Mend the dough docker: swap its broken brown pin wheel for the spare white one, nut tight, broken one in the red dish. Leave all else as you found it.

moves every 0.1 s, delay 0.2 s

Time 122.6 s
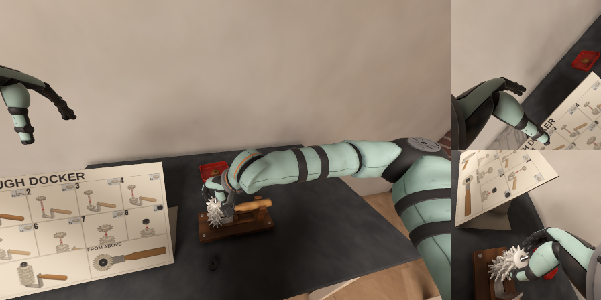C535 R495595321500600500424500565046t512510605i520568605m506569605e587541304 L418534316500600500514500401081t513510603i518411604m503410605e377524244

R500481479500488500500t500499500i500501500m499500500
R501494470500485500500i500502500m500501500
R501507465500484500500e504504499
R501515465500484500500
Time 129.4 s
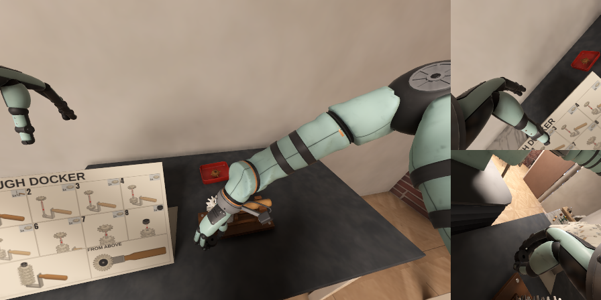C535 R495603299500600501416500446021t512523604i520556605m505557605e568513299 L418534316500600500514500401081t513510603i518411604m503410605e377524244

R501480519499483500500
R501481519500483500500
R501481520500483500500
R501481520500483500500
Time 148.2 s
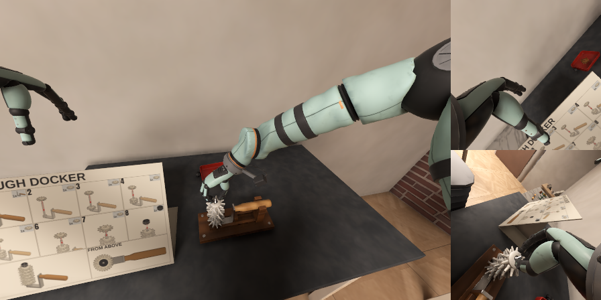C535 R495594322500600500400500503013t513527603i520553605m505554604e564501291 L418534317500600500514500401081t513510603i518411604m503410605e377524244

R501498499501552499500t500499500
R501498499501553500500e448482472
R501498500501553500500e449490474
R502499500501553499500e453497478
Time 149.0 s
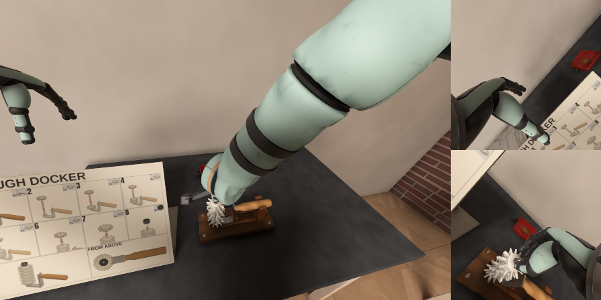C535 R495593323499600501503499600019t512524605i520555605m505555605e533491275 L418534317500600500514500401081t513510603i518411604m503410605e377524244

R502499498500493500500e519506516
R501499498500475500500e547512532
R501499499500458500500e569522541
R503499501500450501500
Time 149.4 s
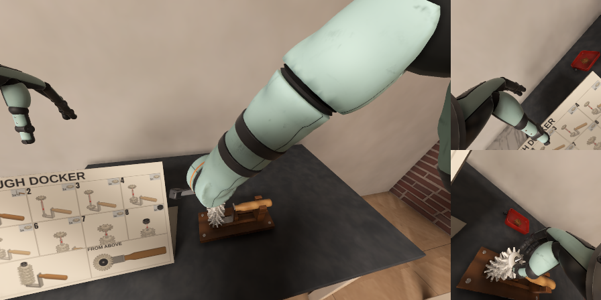C535 R496593322500600500504500600031t512518604i520561605m505561605e544494283 L418534316500600500514500401081t513510603i518411604m503410605e377524244

R503499500500448501500
R501499499500451501500e531509505
R500499498500456501500e496490491
R498497499501461501500e465478482
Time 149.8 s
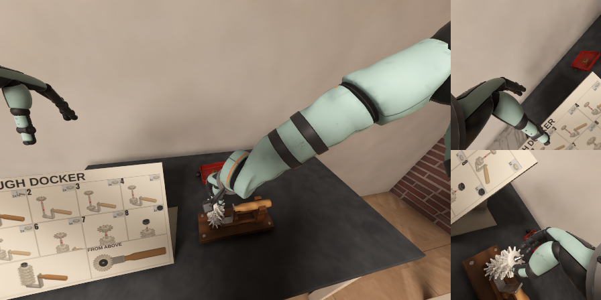C535 R495594322500600500435500576031t512518604i520561605m505561605e566501291 L418534317500600500514500401081t513510603i518411604m503410605e376524244

R498496500501466501500e467486488
R501497499500470500500e485501501
R504500499499472500500e497508508
R503500499499466500500e503516515
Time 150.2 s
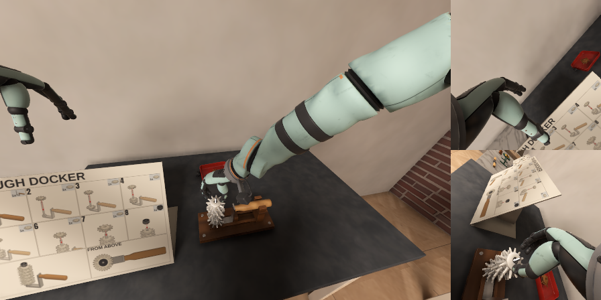C535 R495593322499600501404499528031t512518604i520561605m505561605e557496287 L418534316500600500514500401081t513510603i518411604m503410605e377524244

R501499499500456500500e509526523
R501498499500450500500e511536528
R501499500500449500500e503539527
R502500500501449500500
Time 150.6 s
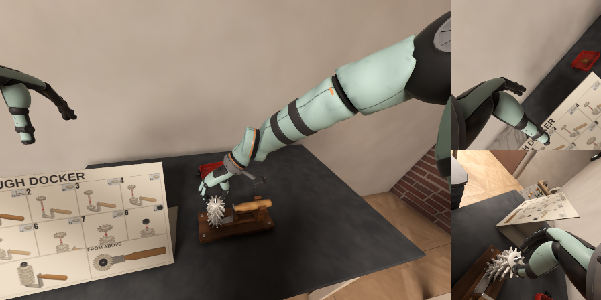C535 R495593322499600500405499469031t512518604i520562605m505561605e560506295 L418534317500600500514500401081t513510603i518411604m503410605e377524244

R501498499501448500500
R499498498500457500500t500506500i500495500m500495500
R499498498499474500500
Ri500495500
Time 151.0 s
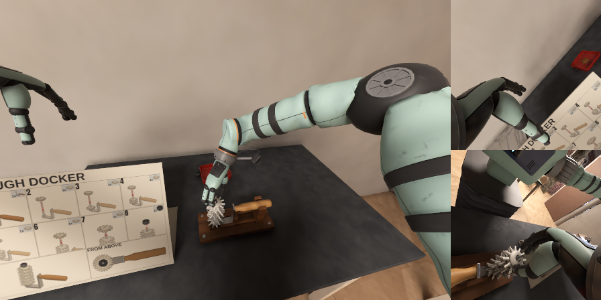C535 R496594322500600501454501411031t512518604i520561605m505561605e552517301 L418534316500600500514500401081t513510603i518411604m503410605e377524244

R500499499500503500500t500501500i500499500m500499500
R501499499501519500500t501505498i499497499m500498499
R501499499501538500500t500501500i500499500m500499500
R501498498500549501500t500505499i499497500m500498500
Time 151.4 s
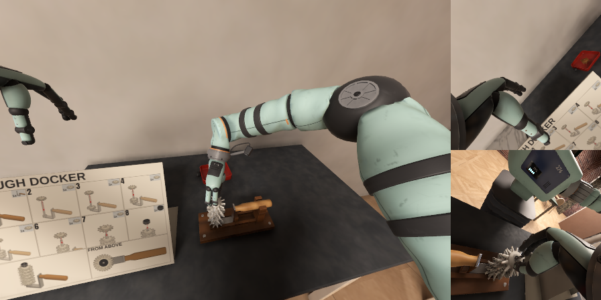C535 R495594322500600500461500408021t513523604i520557605m505556605e552517302 L418534316500600500514500401081t513510603i518411604m503410605e377524244

R502498498500552501500t501508498i499495499m500496499
R501498499500552501500t500499500i500499500m500499500
R500498499500552501500t500496501
R500498499500553501500
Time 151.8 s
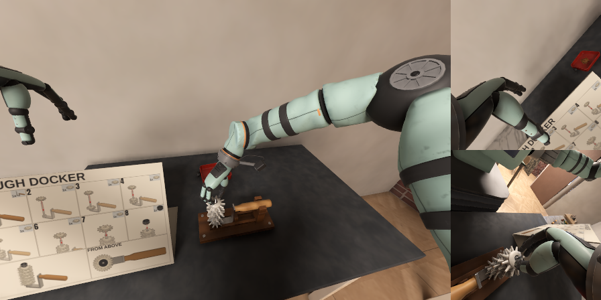C535 R495594322500600501409501458011t513530603i519552605m505553604e564508296 L418534316500600500514500401081t513510603i518411604m503410605e377524244

R500498499500553501500
R501498499500552500500
R501498499500553500500
R501498499501553500500
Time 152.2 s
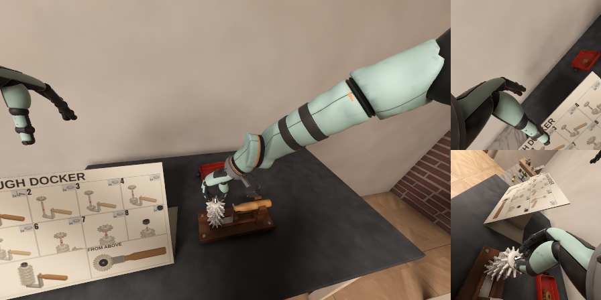C535 R495594322499600499407500536017t513524604i520554605m505554605e559496287 L418534316500600500514500401081t513510603i518411604m503410605e377524244

R501498499501553499500e447487473
R501498500501553499500e452495477
R502499500501553500500e461503486
R502500498500543499500t500494500i500506500m500506500e477507498
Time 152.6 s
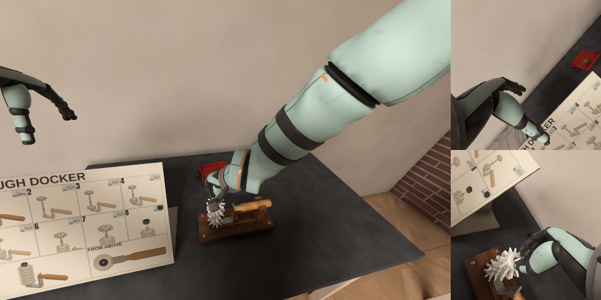C535 R495593323499600500462500593017t513524604i520554605m505554605e538489276 L418534317500600500514500401081t513510603i518411604m503410605e377524244

R502500497500526499500t500493500i500507500m500507500e491508506
R502499498500512499500
hold
R501499499500501500500
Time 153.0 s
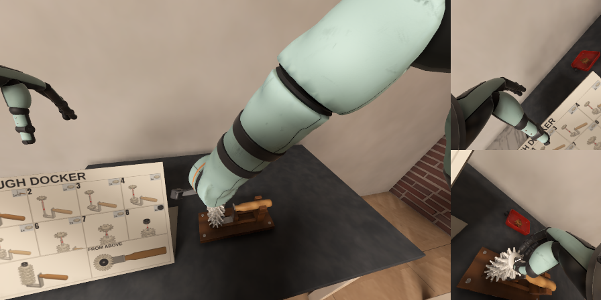C535 R496594322499600500515500599027t513519604i520559605m505559605e533491276 L418534317500600500514500401081t513510603i518411604m503410605e377524244

hold
hold
R501498499500495500500e511504510
R501498499500487499500e526507520
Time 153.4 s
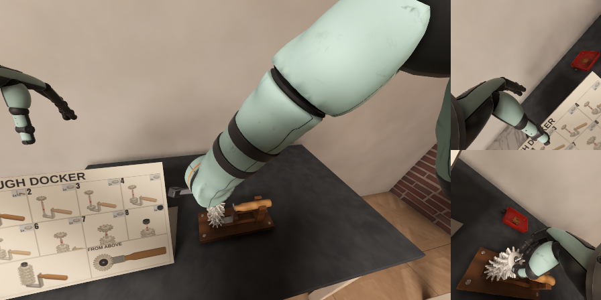C535 R496594322500600500517500599031t513518604i520561605m505561605e532492276 L418534317500600500514500401081t513510603i518411604m503410605e377524244

R501499498500471500500e553516536
R501499499500455501500e571524540
R503499500500449501500
R502499499500449501500
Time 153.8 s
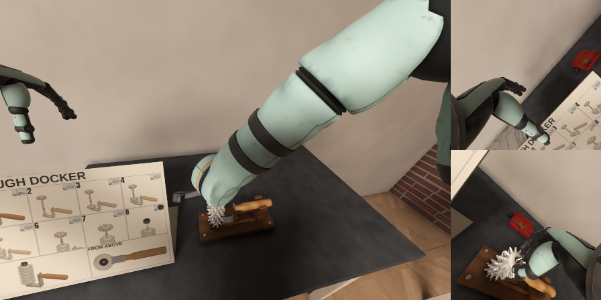C535 R495594322501600500484500599031t513517604i520561605m505561605e554497288 L418534317500600500514500401081t513510603i518411604m503410605e377524244

R500498499500456501500e527508504
R500499498499463500500e497492493
R499499498500467501500e463475482
R499497501501472502500e460480483
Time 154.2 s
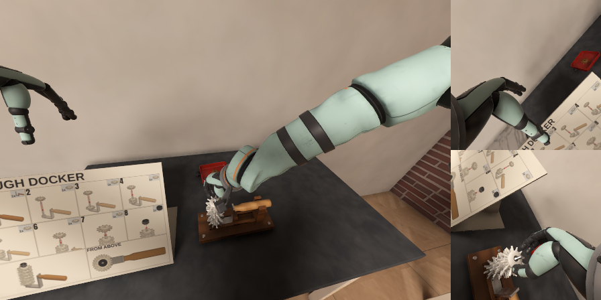C535 R495594322501600500423501564031t513517604i520561605m505561605e565500290 L418534316500600500514500401081t513510603i518411604m503410605e376524244

R500496501501477501500e481495496
R503500498499479499500e495505505
R503499500500480500500
R503499500500479500500e498508507
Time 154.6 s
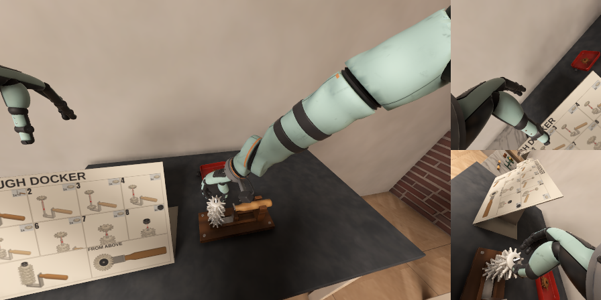C535 R495594322500600501404500528031t513517604i520561605m505561605e556496287 L418534317500600500514500401081t513510603i518411604m503410605e377524244

R500499498500470500500e503515514
R499498498500457500500e509526523
R501498499500450500500e511537529
R502500500500448500500e504542529
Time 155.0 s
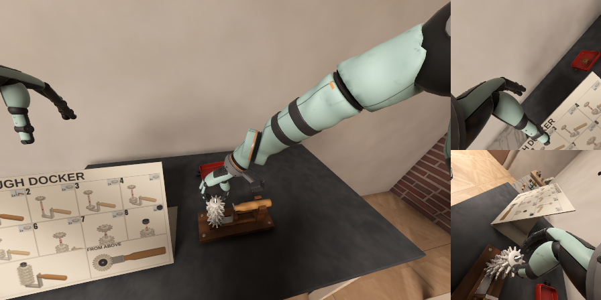C535 R495593322500600501401500485031t513517604i520561605m505561605e557502292 L418534316500600500514500401081t513510603i518411604m503410605e377524244

R502500501500448500500
R501499500500449500500t500502500
R499498498500461500500t500505500i500496500m500496500
R499498497500478500500t500505500
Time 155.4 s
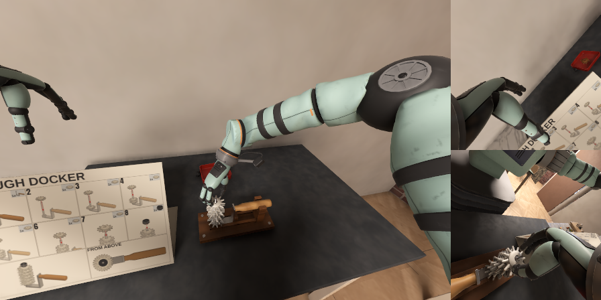C535 R496594322500600501442501419031t513517604i520561605m505561605e553516301 L418534316500600500514500401081t513510603i518411604m503410605e377524244

R500499498500493500500t500505500i500496500m500496500
R501499499500505500500i500496500m500496500
R502499499500523500500t500503500i500499500m500499500
R501498499500541500500t500499500
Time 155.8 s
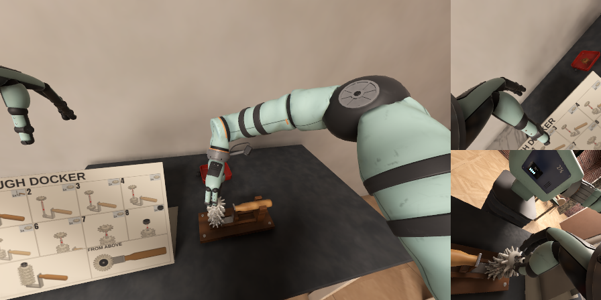C535 R496594322500600501466501406022t513523604i520557605m505557605e551518302 L418534316500600500514500401081t513510603i518411604m503410605e377524244

R501498498500549501500t500501500i500499500m500499500e529481490
R501498498500552501500t500505498i500496499m500497499
R501498499500553501500t500501500i500499500m500498500
R501497499501553501500t500504499i500499500
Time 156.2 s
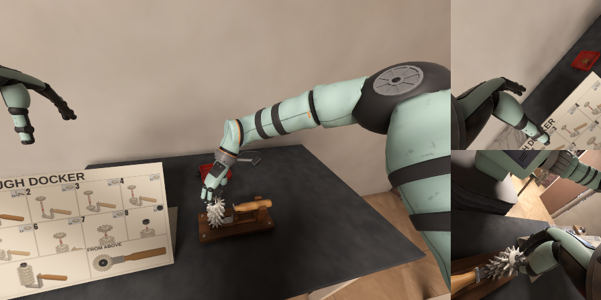C535 R495594322501600500418501443019t513524604i520555605m505556605e562509297 L418534316500600500514500401081t513510603i518411604m503410605e377524244

R501498499501553500500t500497501i500502501m500501501
R501498499500553500500t500501500i500499500m500499500
R500498499500553501500t500498501i500500501m500500501
R501499499501553500500i500499500
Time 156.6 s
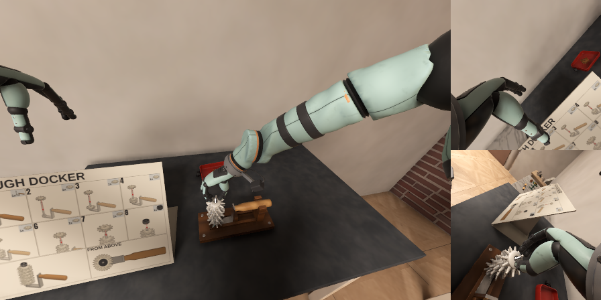C535 R495594322501600500402501521016t513526604i520555605m505554605e561497288 L418534316500600500514500401081t513510603i518411604m503410605e377524244

R501499499501553499500e448481473
R501498500501552500500i500500499e447488473
R502498500502553500500i500501500e453496478
R502499499501552499500m500500499e465504489
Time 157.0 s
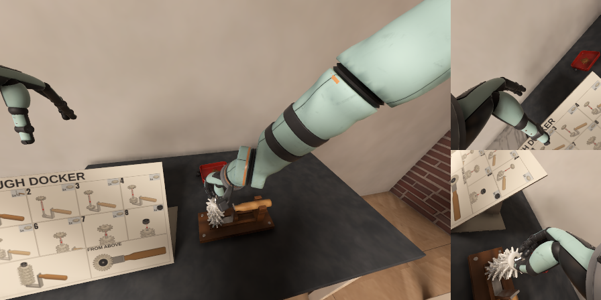C535 R495594322499600499447500585017t513525605i520554605m505554606e541490277 L418534317500600500514500401081t513510603i518411604m503410605e377524244

R502500498500540499500t500494500i500506500m500506499e481508500
R502500497500523499500t500493500i500507500m500507500e494508506
R502499498500507499500m500506500e506506511
R502499498500495499500i500503500e516505516
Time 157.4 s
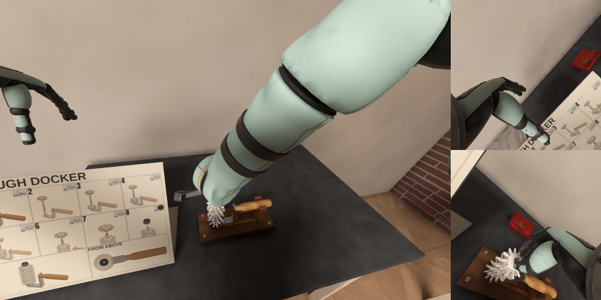C535 R496594322499600500511500599022t513522605i520557605m505557605e533491276 L418534317500600500514500401081t513510603i518411604m503410605e377524245

R501499498500477500500e542512531
R501499499500459500500e568522541
R502499501500450501500
R503499500500448501500
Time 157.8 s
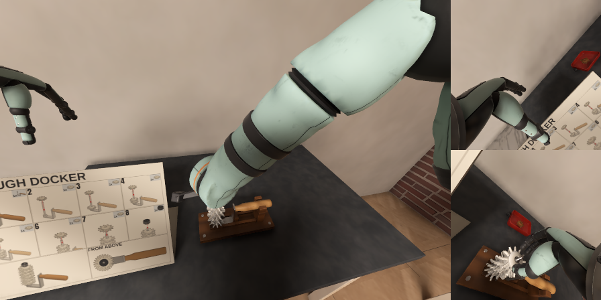C535 R495594322501600500490500599031t513518605i520561605m505561605e551497288 L418534317500600500514500401081t513510603i518411604m503410605e377524245

R502499499500452501500
R500499498499459500500e504495495
R498498498500463501500
R498496500501469502500e461480483
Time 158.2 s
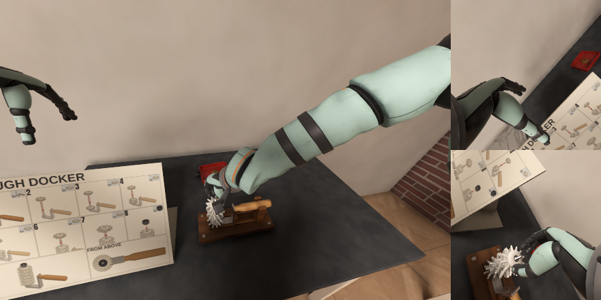C535 R495594322501600500425501566031t513518605i520561605m505561605e565500290 L418534316500600500514500401081t513510603i518411604m503410605e376524244

R500496500501476501500e478493494
R503500498499479499500e493503503
R503500500499479500500
R503499500499478500500e498509508
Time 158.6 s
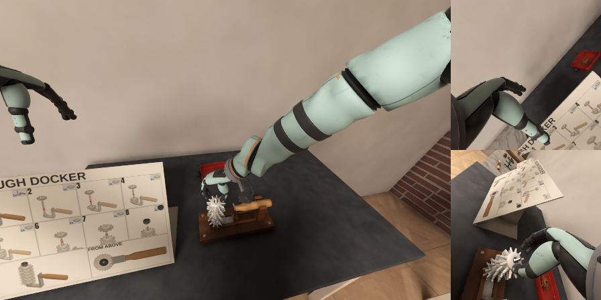C535 R495594322500600501404500527031t513518605i520561605m505561605e556496287 L418534317500600500514500401081t513510603i518411604m503410605e377524244

R500498498500469500500e504516515
R499498498500456500500e509527523
R501499499500449500500e508536528
R502500500500448500500e502541528
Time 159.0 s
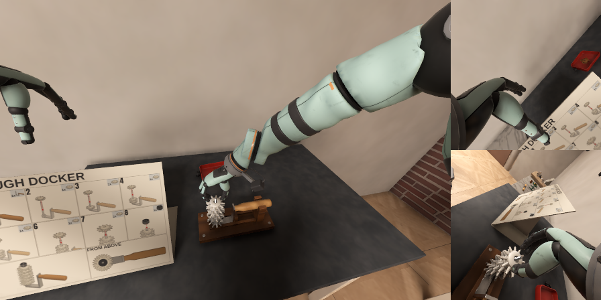C535 R495593322500600500401500483031t513518605i520561605m505561605e558502293 L418534316500600500514500401081t513510603i518411604m503410605e377524244

R502499501500449500500
R502499500500450500500t500503500i500498500m500499500
R500498498500462500500t500506500i500495500m500495500
R499498497500479500500t500506500
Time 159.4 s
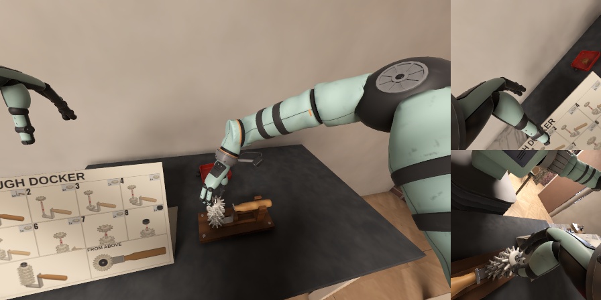C535 R496594322500600501443501418031t513518605i520561605m505561605e553516301 L418534316500600500514500401081t513510603i518411604m503410605e377524244

R499499498500495500500i500495500m500495500
R501499499500507500500t500503500i500499500m500499500
R502499499500524500500t499500500i500499500m500499500
R501499499500542501500t500503499i500498499m500498499
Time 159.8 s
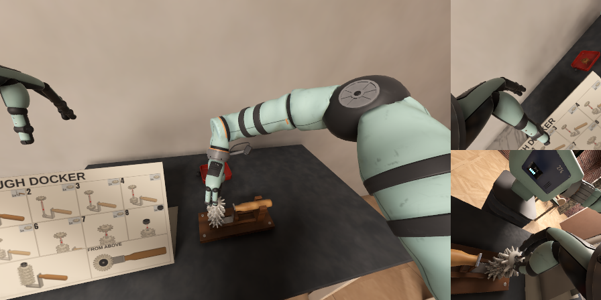C535 R496594322501600501465501406020t513524605i520556605m505556605e551518302 L418534316500600500514500401081t513510603i518411604m503410605e377524244

R501498498500551501500t500500499i500499500m500498500e529479489
R501497498500552500500t500499500i500499500m500499500
R501498499500553500500t500499501
R501498499501553501500
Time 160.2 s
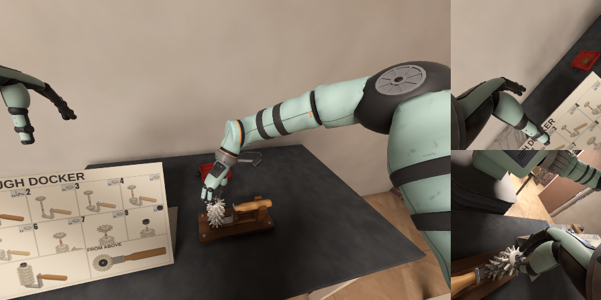C535 R495594322501600500416501445017t513525604i520555605m505554605e561509297 L418534316500600500514500401081t513510603i518411604m503410605e377524243

R501498499501553501500
R500499499500553501500
R501499499500552500500
R501498499501552499500
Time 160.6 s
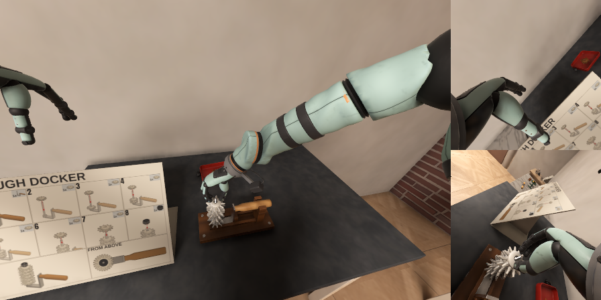C535 R495594322500600500403500523017t513524605i520554605m505554605e561498289 L418534317500600500514500401081t513510603i518411604m503410605e377524244

R501498499501553500500
R501498500502553500500e449489474
R502498500502553499500e455498479
R502499499501552499500t500499499i500501500m500501500e466505490
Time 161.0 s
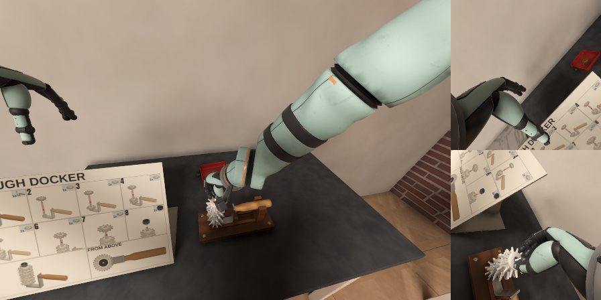C535 R495594322499600500449500586017t513524605i520554605m505554605e541490278 L418534317500600500514500401081t513510603i518411604m503410605e377524244

R502500498500538499500t500493499i500507500m500507500e482508501
R502500497500521499500e494507507
R502499498500510499500t500494500i500505500
hold
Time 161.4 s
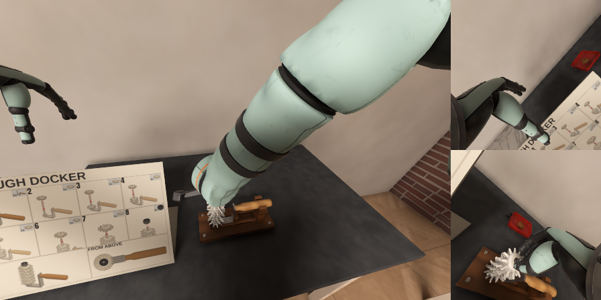C535 R496594322500600500511500599024t513522604i520558605m505558605e533491276 L418534317500600500514500401081t513510603i518411604m503410605e377524244

hold
hold
R501499500500495501500e512503510
R502499500500488501500e528507521
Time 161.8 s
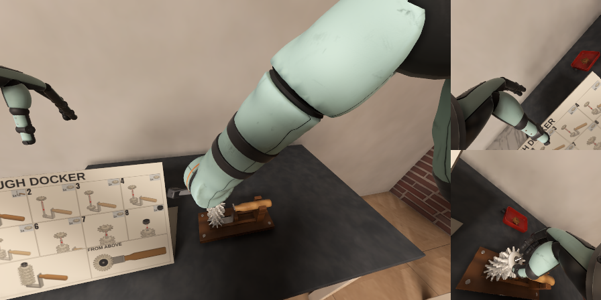C535 R495594322501600500517500599031t513517604i520561605m505561605e532492276 L418534317500600500514500401081t513510603i518411604m503410605e377524244

R502500499499471500500e555516536
R502499499499455501500e571524539
R503498500500450502500
R502499499501449501500
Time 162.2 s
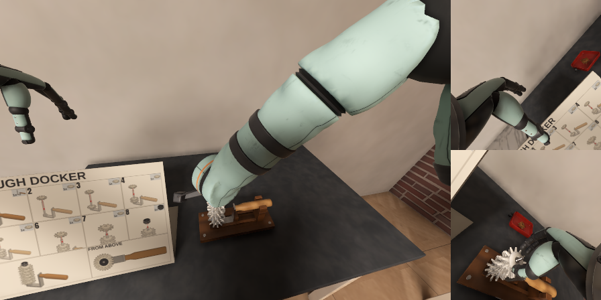C535 R495594322501600499484501599031t513517604i520561605m505561605e554497289 L418534317500600500514500401081t513510603i518411604m503410605e377524244

R501499498501454501500e525507503
R500500498499459501500
R498498500500463501500e462477482
R499496501501470502500e465485487
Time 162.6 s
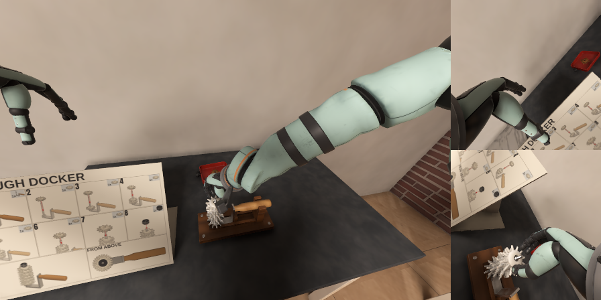C535 R495594322500600500422500563031t513517604i520561605m505561605e564499290 L418534316500600500514500401081t513510603i518411604m503410605e376524244

R502497499500475500500e485499498
R503499499500477499500e496506506
R503500499500477500500
R501499499500468500500e505517516
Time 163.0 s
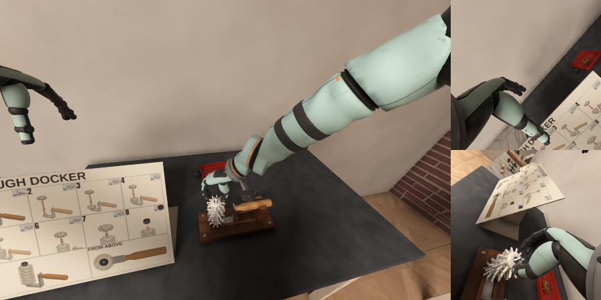C535 R495593322499600500402499522031t513517604i520561605m505561605e557496287 L418534316500600500514500401081t513510603i518411604m503410605e377524244

R500498498500456500500e511529524
R501499499500450500500e510537528
R502499501500449500500e500540527
R502499501500448500500
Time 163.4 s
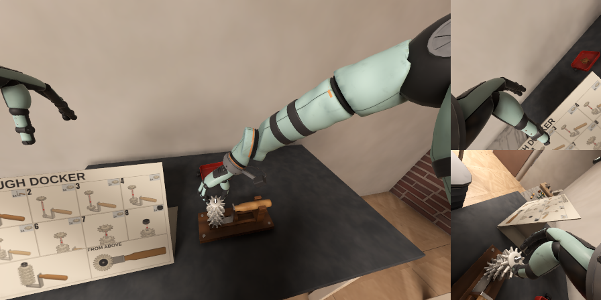C535 R495594322499600500406500466031t513517604i520561605m505561605e560507296 L418534316500600500514500401081t513510603i518411604m503410605e377524244

R501499499500448500500t500502500i500499500m500499500
R499498498500461500500t500505500i500495500m500495500
R499498497500478500500t500505500
R500498498500493500500t500505500i500495500m500495500
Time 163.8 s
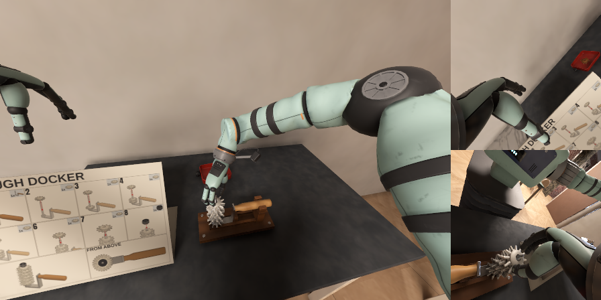C535 R496594322500600500456500410030t513518604i520560605m505561605e551517302 L418534316500600500514500401081t513510603i518411604m503410605e377524243

R501499499500505500500t500501500i500499500m500499500
R501499499500523501500t500505499i500498499m500498499
R501499499500541501500t500502500i500499500m500498500e525485494
R502498499500550500500t500503500i500498500e530481490
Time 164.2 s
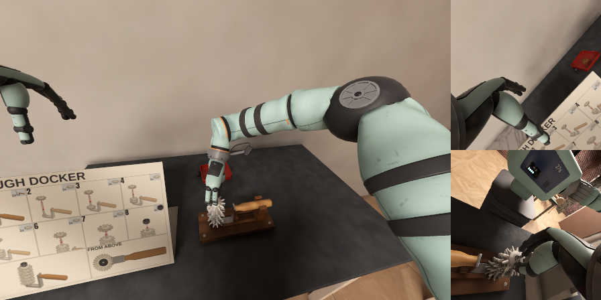C535 R496594322500600500459500409021t513523604i520556605m505556605e554517302 L418534316500600500514500401081t513510603i518411604m503410605e377524244

R501498498500553500500t501506498i499496499m500497499e533483489
R500498498500553501500t500499500i500501500m500501500
R500497499500553501500i500501501m500501501
R501498499500553500500m500501501
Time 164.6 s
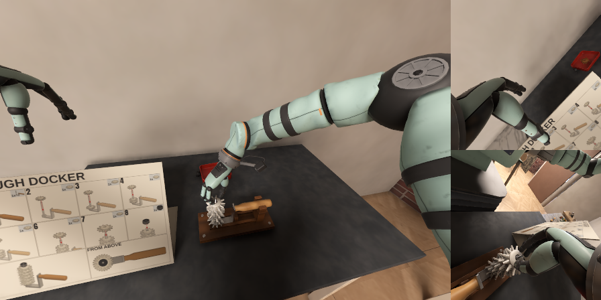C535 R495594322500600500408500462013t513527603i519553604m505553604e565508296 L418534316500600500514500401081t513510603i518411604m503410605e377524244

R501498499500552500500
R500498499500552500500
R501498499501553500500
R501498500501553500500e449481473
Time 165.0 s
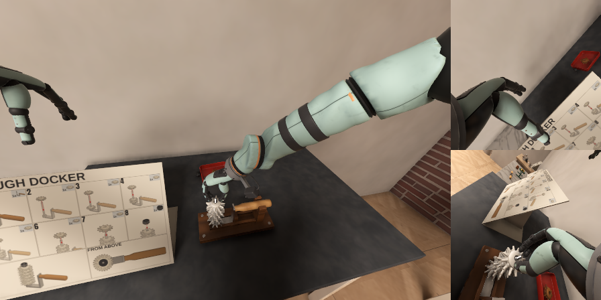C535 R495594322500600499408500540018t513524604i520555606m505555605e558495287 L418534316500600500514500401081t513510603i518411604m503410605e377524244

R501498500501553500500e449489474
R502499499501553499500e453496478
R502499499501552499500t500499500i500501499m500501500e464504488
R502499498500540499500t500493500i500507499m500507500e480508500
